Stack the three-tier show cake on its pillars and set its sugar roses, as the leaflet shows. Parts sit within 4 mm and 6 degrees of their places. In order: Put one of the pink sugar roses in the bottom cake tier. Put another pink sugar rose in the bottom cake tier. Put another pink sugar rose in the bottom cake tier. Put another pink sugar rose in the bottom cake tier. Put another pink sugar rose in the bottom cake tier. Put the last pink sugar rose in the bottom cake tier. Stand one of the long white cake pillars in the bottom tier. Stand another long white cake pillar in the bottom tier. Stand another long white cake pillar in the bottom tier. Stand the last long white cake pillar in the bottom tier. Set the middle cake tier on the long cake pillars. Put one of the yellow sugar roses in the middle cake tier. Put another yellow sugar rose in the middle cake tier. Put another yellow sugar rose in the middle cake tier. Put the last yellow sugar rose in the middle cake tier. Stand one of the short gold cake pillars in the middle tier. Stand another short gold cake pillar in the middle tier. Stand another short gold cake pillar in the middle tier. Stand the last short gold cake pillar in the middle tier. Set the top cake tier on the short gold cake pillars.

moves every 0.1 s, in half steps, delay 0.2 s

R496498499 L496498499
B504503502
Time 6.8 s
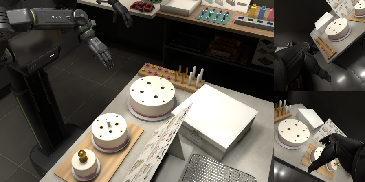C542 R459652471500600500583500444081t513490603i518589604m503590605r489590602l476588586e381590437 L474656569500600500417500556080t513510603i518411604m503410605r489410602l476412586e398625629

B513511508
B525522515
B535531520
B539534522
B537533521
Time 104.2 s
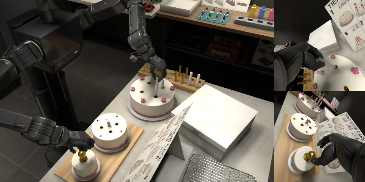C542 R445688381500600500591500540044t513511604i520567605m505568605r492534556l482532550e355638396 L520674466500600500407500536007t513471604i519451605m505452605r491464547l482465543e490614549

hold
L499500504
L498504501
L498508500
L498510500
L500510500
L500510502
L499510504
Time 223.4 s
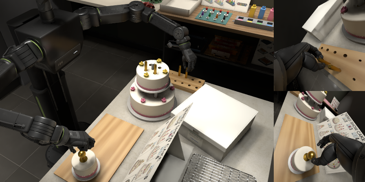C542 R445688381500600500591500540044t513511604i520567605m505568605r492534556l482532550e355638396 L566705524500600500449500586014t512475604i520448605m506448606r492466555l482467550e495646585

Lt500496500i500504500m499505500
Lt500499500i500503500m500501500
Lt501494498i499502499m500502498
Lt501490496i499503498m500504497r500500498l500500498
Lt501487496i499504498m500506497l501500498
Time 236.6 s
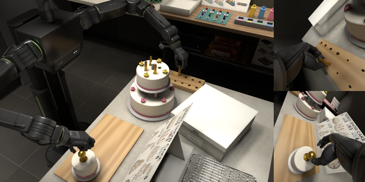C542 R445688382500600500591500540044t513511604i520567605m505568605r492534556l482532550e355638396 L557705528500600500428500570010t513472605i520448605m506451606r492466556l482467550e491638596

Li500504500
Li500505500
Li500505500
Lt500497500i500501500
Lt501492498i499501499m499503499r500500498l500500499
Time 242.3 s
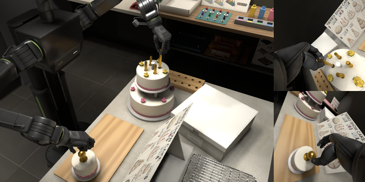C542 R445688381500600500591500540044t513511604i520567605m505568605r492534556l482532550e355638396 L524648481500600500429500570004t512471604i520455605m505452605r492464547l482465542e487606570

L499512504
L499512504
L499510504
hold
hold
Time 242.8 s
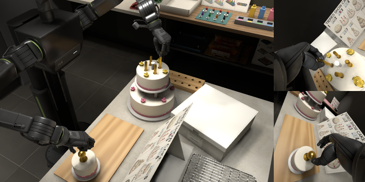C542 R445688381500600500591500540044t513511604i520567605m505568605r492534556l482532550e355638396 L524650481500600500429500570004t512471604i520455605m505452605r492464547l482465542e487607571

hold
hold
L498510501
L498524500t501493498i499503499m500505497l500500501
L498534500e505508495
L500536502e505508497
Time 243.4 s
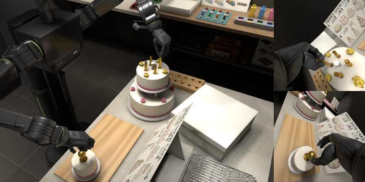C542 R445688381500600500591500540044t513511604i520567605m505568605r492534556l482532550e355638396 L524652481500600500429500570004t512471604i520455605m505452605r492464547l482465542e488607571

L499534504e505508497
L499532504t500494498i499502499m500504498e505510497
L499522504t500498500i500501500m500501500
Lt500501500i500499500m500499500
Lt500501500i500499500m500499500
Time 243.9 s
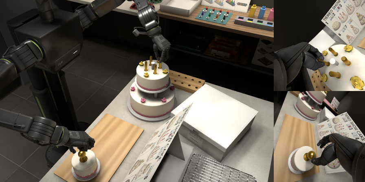C542 R445688381500600500591500541044t513511604i520567605m505568605r492534556l482532550e355638396 L524659480500600500429500570004t513471604i520455605m505453605r492464547l481465543e488609570

Lt500502500i500498500m500498500
Lt500502500i500497500m500497500
Lt500505500i500493500m500495500r500501501l500500501
Lt500504500i500493500m500495500r500501504l501502502
Lt500502500r500501503l501502503
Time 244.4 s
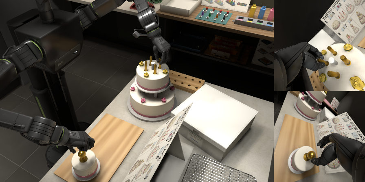C542 R445688381500600500591500540044t513511604i520567605m505568605r492534556l482532550e355638396 L524661480500600500429500570010t513474604i520452605m505449605r492464547l481465543e489609570

Lr500501505l501502503
Li500499500r500501504l500500504
Lr500501504
Lr500500502
Ll500500501
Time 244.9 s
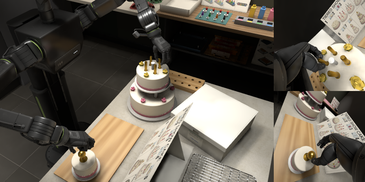C542 R445688381500600500591500540044t513511604i520567605m505568605r492534556l482532550e355638396 L524661480500600500429500570019t513476604i520445605m505445605r492466553l482467548e489609570

Lr500500501
hold
hold
R497482503 L498480501
R493470504500502500500 L499462504
R490472506 L501444511
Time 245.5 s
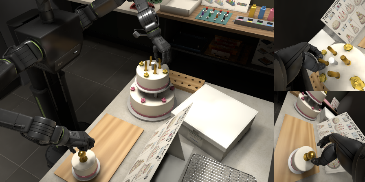C542 R445688381500600500591500540044t513511604i520567605m505568605r492534556l482532550e355638396 L524660480500600500429500570019t513476604i520445605m505445605r492466555l482467550e489609570

R490488508500502500500 L509438523t500503500i500497500m500497500
R492508506 L523444549t500509500i500491500m500491500
R497522503 L540458578t500514500i500486500m500486500e493506554
R499520504 L553478600t500517500i500483500m500483500e495518569
L558492612t500518500i500482500m500483500e493524575
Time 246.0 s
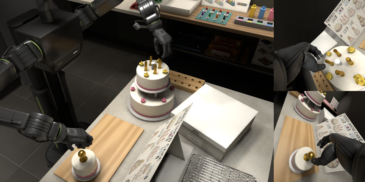C542 R443685382500600500592500540044t513511604i520567605m505568605r492534556l482532550e353638396 L525651483500600500429500570025t513479604i520442605m505442605r492466556l482467550e487608573

L558504614t500518500i500482500m500483500e494532573
L553512608t500516498i500486499m500485500e494534564
L543514589i500492499e495530550
L533512566t500504499e497524534
L519506540e499514518
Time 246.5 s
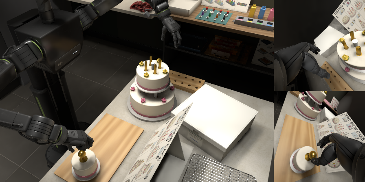C542 R443688382500600500592500540044t513511604i520567605m505568605r492534556l482532550e353639396 L537649505500600500429500570079t513507604i520414605m505415606r492466556l482467550e486613588

Lm500499500e500506506
L500500506
hold
hold
hold
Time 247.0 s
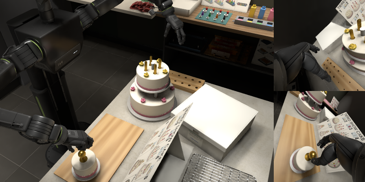C542 R443688382500600500592500540044t513511604i520567605m505568605r492534556l482532550e354639396 L542650513500600500429500570080t512511603i520411604m506410605r492466556l482467550e486616593

hold
L498498501
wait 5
R498510500
R497522495
R497532495
R497536497t500503500i500497500m500498500
R498536501t500505500i500495500m500496500
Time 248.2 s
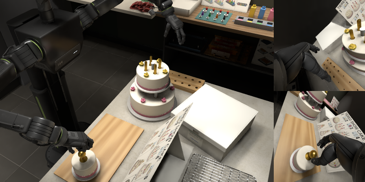C542 R443690382500600500592500540044t513511604i520567605m505568605r492534556l482532550e354639396 L542650513500600500429500570080t512511603i520411604m506410605r492466556l482467550e486616593

R498532501t500505500m500496500
R497520503t500505500i500496500m500496500
R500510502t500504500i500496500m500496500
Rt500504500i500496500m500496500
Rt500504500i500496500m500496500
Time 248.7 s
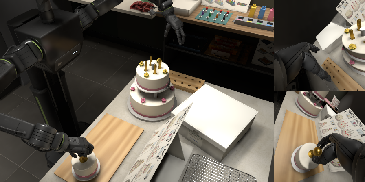C542 R443697381500600500592500540033t513517605i520562605m505563605r492534556l482532550e354641396 L542650513500600500429500570080t512511603i520411604m506410605r492466556l482467550e486616593

Rt500504500i500496500m500496500
Rt500504500i500496500m500496500
Rt500499500i500501500m500496500
Rt500504499i500498500m500499500
Rt501511497i500495499m500497499r500500498l500501499
Rt501513496i499494498m500497498l501500498
R497490503t500511497r500500497l501500498
R499474504t500511497m500496498l501500498
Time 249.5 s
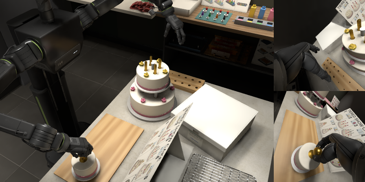C542 R443697381500600500592500540024t513521605i520558605m505557605r492534556l482532550e355641396 L542650513500600500429500570080t512511603i520411604m506410605r492466556l482467550e486616593

R505456512m500495499r500500498l500500498
R514440524r500500498l500500498
R527432542t501512497i499493499m500494498r500500498l500500498
R538424555t502513497m500493498r500500498
R543424565500502500500t502515496i499492498m500493497r500500498l500501498e529464499
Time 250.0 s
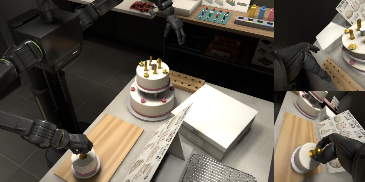C542 R444692382500600500592500539022t512523604i520558605m505558605r492534552l482533546e354640396 L542650513500600500429500570080t512511603i520411604m506410605r492466556l482467550e486616593

R548424570r500500498
R550428572r500501498
R550430572
R549432574
R551432575e552452507
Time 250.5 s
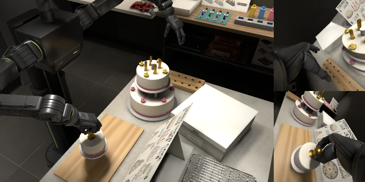C542 R453676395500600500592501539022t513523604i520557605m505557605r492534549l482534544e360633396 L542650513500600500429500570080t512511603i520411604m506410605r492466556l482467550e486616593

R553434577e555450510
R553434577r499501499l500501499e556448514
R553434577e558450517
R553434577e561450522
R553436577500502498500e562450524
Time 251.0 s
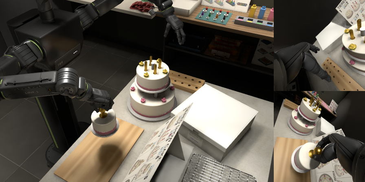C542 R465663410499600500592501539022t513523604i520557605m505557604r492535548l482534544e370623397 L542650513500600500429500570080t512511603i520411604m506410605r492466556l482467550e486616593

R553438577e563452528
R553438577e564452533
R553440577e567454538
R554440580e568456542
R554442580e567458544
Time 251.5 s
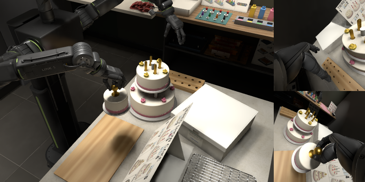C542 R477650426500600500593500538022t513523604i520557605m505557604r491535547l482535543e383613402 L542650513500600500429500570080t512511603i520411604m506410605r492466556l482467550e485616593

R554444580e568460548
R554444580e567464552
R554444580e568468558
R554446582e569470563
R554448582
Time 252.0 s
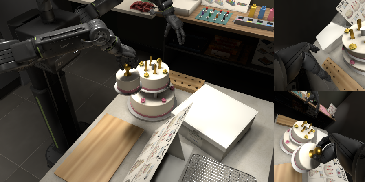C542 R489638443500600500593500538022t513523604i520557605m505557604r491535547l482535543e397603412 L542650513500600500429500570080t512511603i520411604m506410605r492466556l482467550e485616593

R555450582500502498500
R555452582
R557454583 L496498499
R557460583e569492588
R555468582e565498593
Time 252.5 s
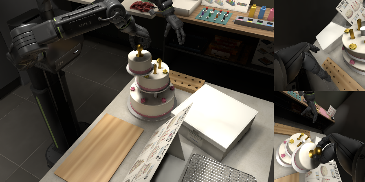C542 R501627460500600500593500537022t513523604i520557605m505557604r491535547l482535543e411598426 L542650514500600500429500570080t512511603i520411604m506410605r492466556l482467550e485616593

R549482574e557504583
R539502559e546512563
R525518539
R512528519
R500528506
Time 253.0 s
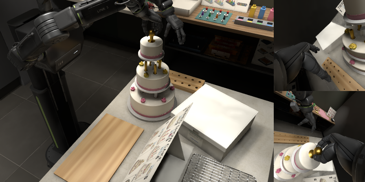C542 R514622476499600500593501537022t513523604i520557605m505557604r491535547l482535543e424597443 L542650514500600500429500570080t512511603i520411604m506410605r492466556l482467550e485616593

R496520499
R496512499
hold
R496500501
hold
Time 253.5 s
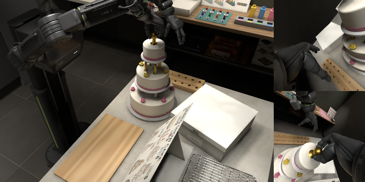C542 R516627479500600500593500537022t513523604i520557605m505557604r491535547l482535543e426599444 L542650513500600500429500570080t512511603i520411604m506410605r492466556l482467550e485616593

hold
hold
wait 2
R493498496
hold
hold
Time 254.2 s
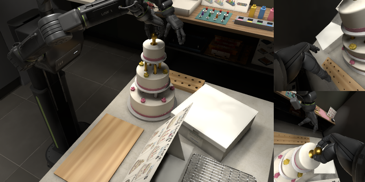C542 R516627479500600500593500537022t513523604i520557605m505557604r491535547l482535543e426599444 L542650513500600500429500570080t512511603i520411604m506410605r492466556l482467550e485616593

hold
hold
hold
hold
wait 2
R494500499
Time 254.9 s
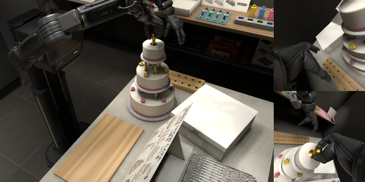C542 R515627478500600500593500537022t513523604i520557605m505557604r491535547l482535543e425599443 L542650513500600500429500570080t512511603i520411604m506410605r492466556l482467550e485616593

R494504500
R494510500
R494512499
R494512499
R494512499
R496512499
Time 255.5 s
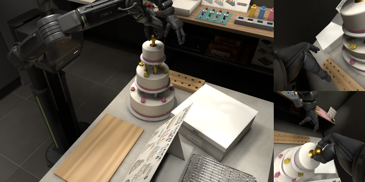C542 R515629479500600500593500537022t513523604i520557605m505557604r491535547l482535543e425599442 L542650513500600500429500570080t512511603i520411604m506410605r492466556l482467550e485616593

R496512499
R496510499
hold
hold
hold
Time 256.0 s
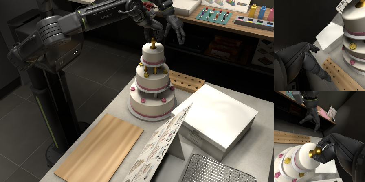C542 R515632479500600500593500537022t513523604i520557605m505557604r491535547l482535543e425600441 L542650513500600500429500570080t512511603i520411604m506410605r492466556l482467550e485616593

hold
hold
Rt500515496r500501499
hold
hold
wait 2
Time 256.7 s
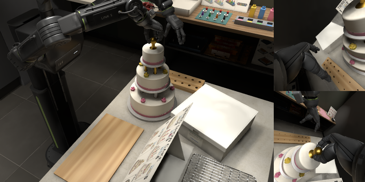C542 R515632478500600500593500537022t512523604i520557605m505557604r491536547l482535543e425600441 L542650513500600500429500570080t512511603i520411604m506410605r492466556l482467550e485616593

hold
R496500499t501511497i500495499m500495498
Rt500504499i500498499m500498499
Rt500499500i500501500m500501500
Rt500499500i499501500m500501500
Rt500498500i499502500m500502500
Rt500498500i500502500m500502500
